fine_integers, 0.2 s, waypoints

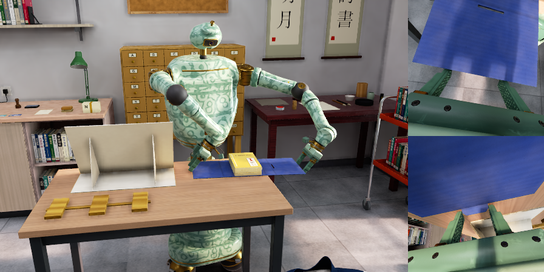R 307 -157 19, -17 -59 -79, 96 -27 0, 49. L 451 370 -13, -16 -55 -82, -96 27 1, 91. Base. Camera 1808 -616 672, -90 32 -30, 34 94 -1
30667,-15703,1863,21090,16003,-7321,4906,45134,36965,-1305,15848,-20740,4843,9100,0,0,0

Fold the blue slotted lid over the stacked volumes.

30754,-15446,1828,20212,15319,-8455,4712,45126,36954,-1297,15845,-20733,4851,9100,6,-12,-1
